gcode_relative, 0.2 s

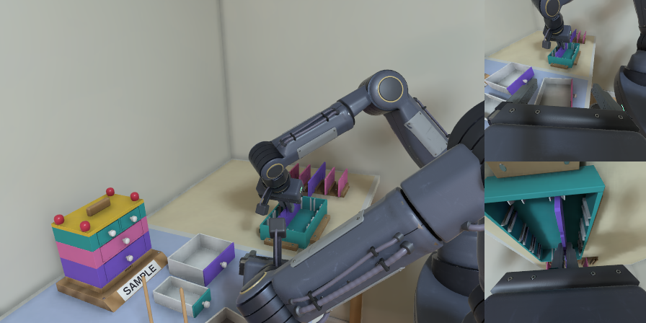R 501 -154 53, -6 -58 -81, 100 -9 0, 4. L 419 177 118, 18 -92 -35, -98 -17 -8, 110. Base. Camera 256 736 530, 36 -87 -34, -93 -37 -6

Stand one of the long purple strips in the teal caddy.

T1 G91 G1 X0.0 Y0.0 Z0.0 A0.0 B0.0 C0.0 S21.0
